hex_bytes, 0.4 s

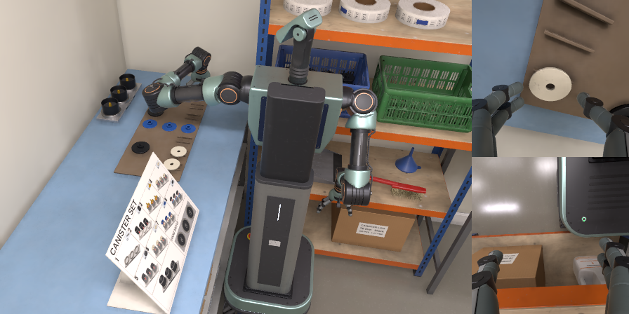R 517 1542 1390, 0 100 1, -99 0 17, 126, tips 0 -75 146, 12 74 147, -12 74 147. L -133 1172 1819, -4 95 31, -99 0 -15, 73, tips 0 46 146, 12 -45 146, -12 -44 147. Base. Camera 2070, 2 66 75, 100 -3 0

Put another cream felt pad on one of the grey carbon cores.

8008008008008008000008008008008008008008008008008457FF8DE8008008008738007DB7FA80083D80080083E7FF800800800
